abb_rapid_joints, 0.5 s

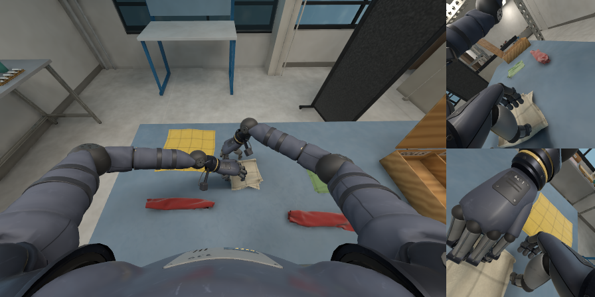R joints 53 21 -71 74 72 -68 -47, 522 -54 69, 1 -25 -97, -3 97 -25, 45, tips 15 17 124, 21 76 125, 4 77 125, -13 77 122, -28 79 109. L joints 62 28 -104 93 -83 17 136, 410 -58 70, 1 -27 -96, -2 96 -27, 45, tips 15 -17 124, 21 -77 125, 4 -77 125, -13 -77 122, -27 -79 110. Torso joints 833. Base. Head 0 54. Camera 123 -2 714, 58 0 -81, 0 -100 0
T_ROB_R: MoveAbsJ [52.5,20.9,-70.8,74.2,71.6,-68.0,-46.6], vmax, fine, tool0;
T_ROB_R: g_MoveTo 44.7;
T_ROB_R: Set_thumb [14.9,17.1,124.1];
T_ROB_R: Set_index [21.0,76.5,125.1];
T_ROB_R: Set_middle [3.6,77.0,124.9];
T_ROB_R: Set_ring [-12.8,77.1,121.9];
T_ROB_R: Set_little [-27.7,79.1,109.3];
T_ROB_L: MoveAbsJ [61.5,27.8,-104.4,93.4,-82.6,17.2,136.1], vmax, fine, tool0;
T_ROB_L: g_MoveTo 44.5;
T_ROB_L: Set_thumb [14.7,-17.2,124.4];
T_ROB_L: Set_index [20.7,-76.7,125.1];
T_ROB_L: Set_middle [3.6,-76.6,125.4];
T_ROB_L: Set_ring [-12.6,-77.4,122.0];
T_ROB_L: Set_little [-27.3,-79.3,109.7];
Set_torso [833.1];
Set_base [0.0,0.0,0.0];
Set_head [0.0,54.3];

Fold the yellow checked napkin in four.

T_ROB_R: MoveAbsJ [52.4,21.0,-70.7,74.4,71.6,-68.0,-46.6], vmax, fine, tool0;
T_ROB_R: g_MoveTo 47.0;
T_ROB_R: Set_thumb [15.0,15.7,124.1];
T_ROB_R: Set_index [21.0,77.4,125.1];
T_ROB_R: Set_middle [3.7,78.2,124.9];
T_ROB_R: Set_ring [-12.8,78.0,121.9];
T_ROB_R: Set_little [-27.9,79.9,109.2];
T_ROB_L: MoveAbsJ [61.7,27.7,-104.6,93.4,-82.8,17.4,136.8], vmax, fine, tool0;
T_ROB_L: g_MoveTo 47.0;
T_ROB_L: Set_thumb [14.7,-15.7,124.4];
T_ROB_L: Set_index [20.7,-77.8,125.1];
T_ROB_L: Set_middle [3.6,-77.7,125.3];
T_ROB_L: Set_ring [-12.6,-78.5,121.9];
T_ROB_L: Set_little [-27.1,-80.3,109.7];
Set_head [-0.1,54.3];
